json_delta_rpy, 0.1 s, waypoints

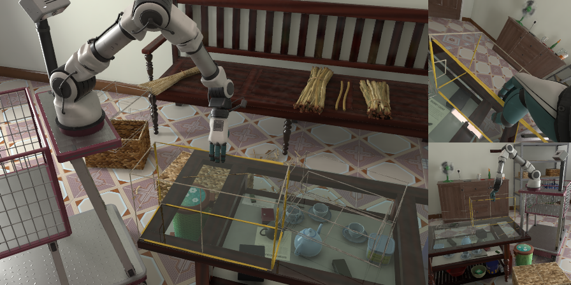R 678 -427 290, 4 6 -100, -58 -81 -7, 26, tips 15 27 124, 21 67 126, 4 68 126, -13 68 121. Camera 92 -1503 1155, 38 74 -55, 89 -46 -1

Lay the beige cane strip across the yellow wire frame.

{"arm": {"position": {"x": -4.4, "y": -8.6, "z": 39.0}, "rotation": {"roll": 0.0, "pitch": 0.3, "yaw": -0.3}, "thumb": {"thumb_x": 0.0, "thumb_y": 0.5, "thumb_z": 0.1}, "index": {"index_x": -0.1, "index_y": 0.1, "index_z": 0.1}, "middle": {"middle_x": 0.0, "middle_y": -0.3, "middle_z": -0.2}, "ring": {"ring_x": 0.0, "ring_y": 0.0, "ring_z": -0.1}}}
